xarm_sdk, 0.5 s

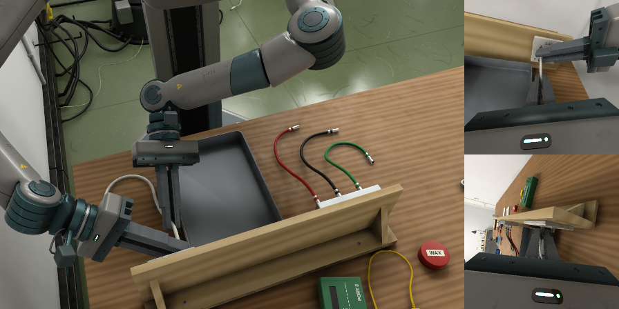R 744 -172 882, 26 80 -53, 3 -56 -83, 11. L 671 -175 861, 86 -13 -49, 5 -94 34, 6. Base. Camera 1097 -171 1578, -61 17 -77, 27 96 0
right.set_servo_cartesian([743.8, -172.2, 882.1, -122.9, -10.1, -11.7])
right.set_gripper_position(71)
left.set_servo_cartesian([671.2, -175.4, 861.1, 145.0, -53.1, 32.4])
left.set_gripper_position(42)
base.move(0.0, 0.0, 0.0)

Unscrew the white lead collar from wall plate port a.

right.set_servo_cartesian([745.7, -171.2, 885.6, -170.1, -17.9, 0.1])
right.set_gripper_position(45)
left.set_servo_cartesian([671.5, -174.7, 860.8, 145.0, -53.0, 32.6])
left.set_gripper_position(0)
base.move(0.0, 0.1, 0.0)
